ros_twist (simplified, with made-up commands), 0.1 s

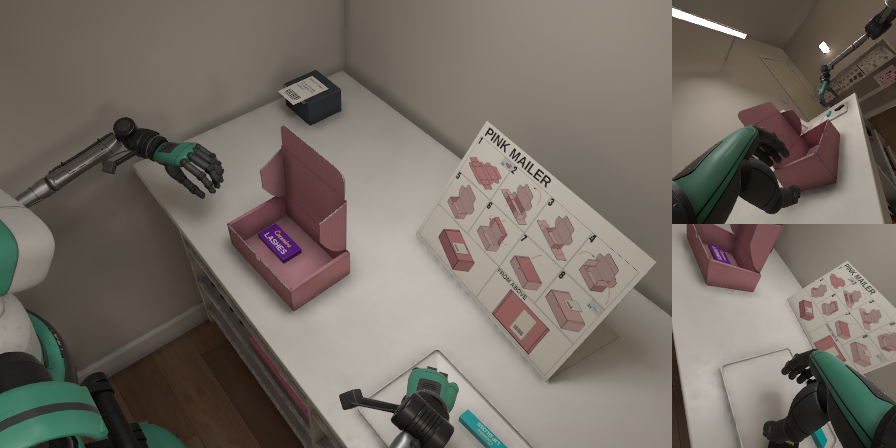R 560 -380 888, 0 -1 -100, 80 60 -1, 70, tips 15 4 125, 21 89 126, 4 90 125, -13 90 122, -27 88 109. L 523 276 907, 29 -63 -72, -31 65 -69, 41, tips 15 -19 125, 21 -75 126, 4 -75 125, -12 -76 122, -28 -78 109. Base. Camera 227 -647 1820, 38 55 -75, 81 -59 -2

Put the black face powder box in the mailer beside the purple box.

right_twist: {linear: {x: 0.015, y: -0.196, z: -0.012}, angular: {x: 0.00, y: -0.02, z: 0.14}}
right_gripper: {position: 0.073}
right_thumb: {thumb_x: 0.000, thumb_y: 0.000, thumb_z: 0.000}
right_index: {index_x: 0.000, index_y: 0.000, index_z: 0.000}
right_middle: {middle_x: 0.000, middle_y: 0.000, middle_z: 0.000}
right_ring: {ring_x: 0.000, ring_y: 0.000, ring_z: 0.000}
right_little: {little_x: 0.000, little_y: 0.000, little_z: 0.000}
left_twist: {linear: {x: 0.000, y: 0.000, z: 0.000}, angular: {x: 0.00, y: 0.00, z: 0.00}}
left_gripper: {position: 0.042}
left_thumb: {thumb_x: 0.000, thumb_y: 0.000, thumb_z: 0.000}
left_index: {index_x: 0.000, index_y: 0.000, index_z: 0.000}
left_middle: {middle_x: 0.000, middle_y: 0.000, middle_z: 0.000}
left_ring: {ring_x: 0.000, ring_y: 0.000, ring_z: 0.000}
left_little: {little_x: 0.000, little_y: 0.000, little_z: 0.000}
cmd_vel: {linear: {x: 0.000, y: 0.000}, angular: {z: 0.00}}
